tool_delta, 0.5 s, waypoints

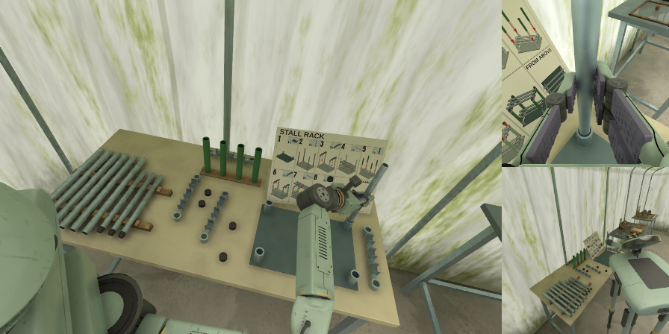R 419 591 496, 85 38 38, 41 -1 -91, 18. Base. Camera 781, 6 70 72, 100 -9 0

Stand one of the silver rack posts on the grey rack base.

R469499512500500500483 B500500500
